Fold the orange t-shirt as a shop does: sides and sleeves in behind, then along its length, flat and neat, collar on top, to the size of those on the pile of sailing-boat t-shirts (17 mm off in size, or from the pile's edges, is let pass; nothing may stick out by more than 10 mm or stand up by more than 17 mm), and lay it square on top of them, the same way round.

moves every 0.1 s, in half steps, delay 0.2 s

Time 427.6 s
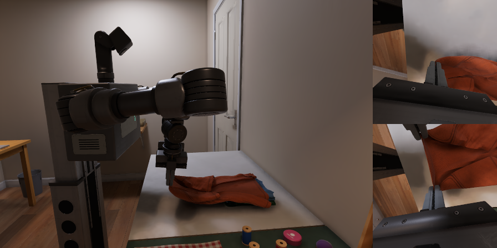C511 R478596432489598515599510508003e509510369 L476596461492598482599510507002e516507518

R496556501501500494500 L496556501501500492500
R500550500501500492500 L500550502501500492500
R502540500501502490500 L502542500501500492500
R502530500501502492500 L502532500501500492500
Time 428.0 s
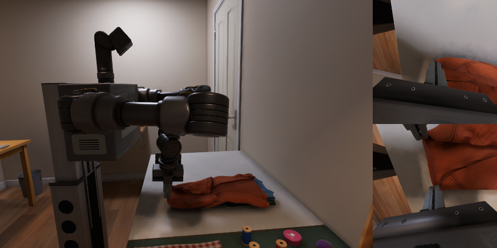C511 R477608432493599516600505508003e510523371 L475608461497598483600505507002e516518513

R502522500501500494500 L502522500501498494500
R500512500
hold
R500500500 L500500500
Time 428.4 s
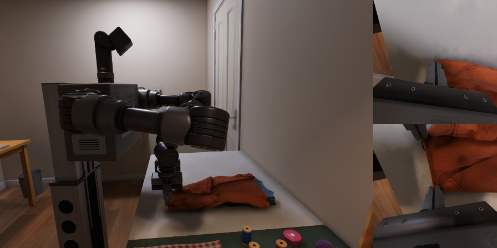C511 R477614432499599516600500508003e510528372 L475614461501599483600500508002e516522510

hold
hold
R494500499500500500511 L494500499500500500511
R490500499500500500525 L490500499500500500526
R486500500 L486500500
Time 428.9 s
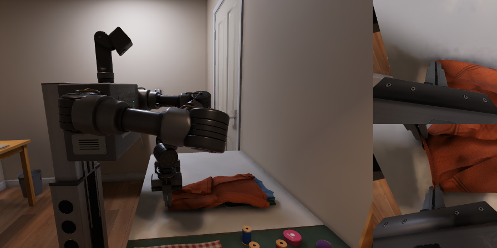C511 R477614432499599516600500508003e510528372 L475614461501599483600500508002e516522510

R484500500498500500535e505498521 L484500500500500498535
R484500498e506496519 L484500500
R486500498500500500500e503498510 L486500498
R490500499 L490500499
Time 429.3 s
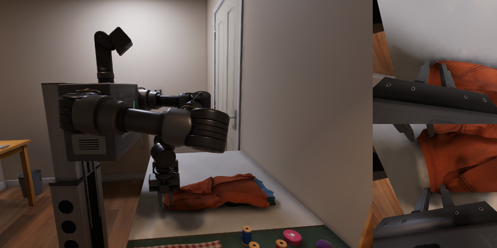C511 R474614432499599516600500508040e510528375 L472614460502599483600499508040e515522506

hold
R500500500
hold
hold
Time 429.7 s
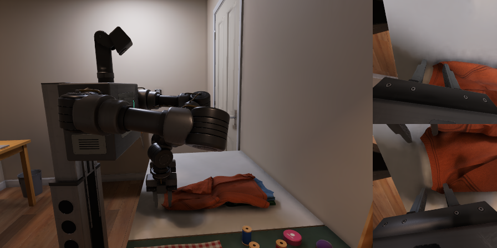C511 R473614431499599516600500508041e511528376 L471614460502599484600499508040e514522505

R502490500499500504500 L502488502500500502500
R504478499499500508503 L503476504499502504504
R508464499498500514500 L505462507497502508500
R510454501498500518500 L507452509499500510500
